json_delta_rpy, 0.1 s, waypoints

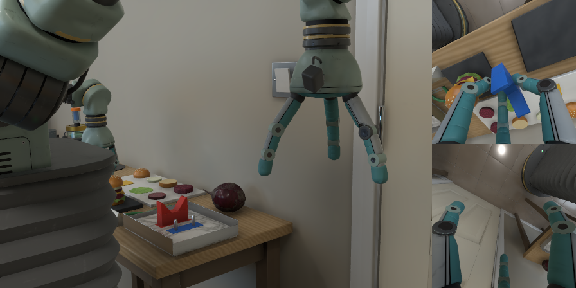R 397 -346 251, 0 0 -100, 0 100 0, 142, tips 0 -82 147, 71 41 147, -71 41 147. L 438 508 72, 0 0 -100, -12 99 0, 16, tips 0 24 146, 8 -9 144, -9 -9 143. Base. Camera -84 -739 386, 60 78 -17, 79 -61 -3

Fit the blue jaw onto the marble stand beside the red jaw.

{"right": {"position": {"x": -0.1, "y": -0.8, "z": -0.3}, "rotation": {"roll": 0.1, "pitch": -0.1, "yaw": 0.0}}, "left": {"position": {"x": 1.5, "y": -18.6, "z": 35.1}, "rotation": {"roll": -0.1, "pitch": 0.4, "yaw": 0.4}, "grip": 0.00, "thumb": {"thumb_x": 0.0, "thumb_y": -18.0, "thumb_z": -8.2}, "index": {"index_x": -10.7, "index_y": 12.6, "index_z": -8.3}, "middle": {"middle_x": 8.4, "middle_y": 9.3, "middle_z": -5.6}}, "base": {"forward": 0.2, "left": -0.6, "turn_left": 0.0}}
